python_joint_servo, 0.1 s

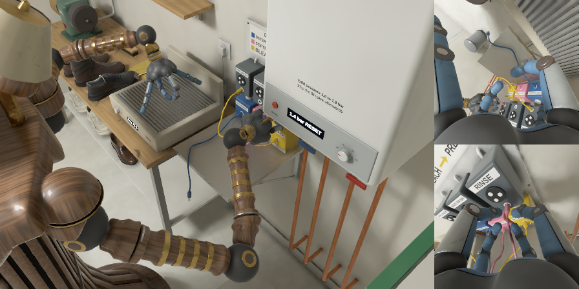R joints 32 60 -79 107 17 -55 -139, 853 65 1063, 81 44 -38, -27 -28 -92, 35, tips 0 -27 178, 26 1 178, -2 28 179, -28 -1 178. L joints 84 82 -81 113 -71 82 130, 575 385 1062, 9 -49 -86, -16 85 -50, 29, tips 0 24 163, 144 0 160, 0 -24 163, -146 0 158. Torso joints 308. Base. Camera 143 -917 2115, 31 64 -70, 88 -47 -4
right.servo_j([0.567, 1.045, -1.386, 1.867, 0.305, -0.956, -2.434])
right.gripper.move(0.035)
right.move_thumb(0.000, -0.027, 0.178)
right.move_index(0.026, 0.001, 0.178)
right.move_middle(-0.002, 0.028, 0.179)
right.move_ring(-0.028, -0.001, 0.178)
left.servo_j([1.467, 1.435, -1.415, 1.980, -1.234, 1.425, 2.263])
left.gripper.move(0.029)
left.move_thumb(0.000, 0.024, 0.163)
left.move_index(0.144, 0.000, 0.160)
left.move_middle(0.000, -0.024, 0.163)
left.move_ring(-0.146, 0.000, 0.158)
torso.move(0.308)
base.move(0.000, 0.000, 0.000)

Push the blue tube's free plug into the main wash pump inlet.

right.servo_j([0.633, 1.027, -1.410, 1.995, 0.299, -1.025, -2.419])
right.gripper.move(0.038)
right.move_thumb(0.000, -0.030, 0.179)
right.move_index(0.030, 0.000, 0.179)
right.move_middle(-0.001, 0.030, 0.179)
right.move_ring(-0.029, 0.000, 0.179)
left.servo_j([1.467, 1.435, -1.415, 1.978, -1.234, 1.425, 2.262])
left.move_index(0.146, 0.000, 0.157)
left.move_ring(-0.145, 0.000, 0.158)
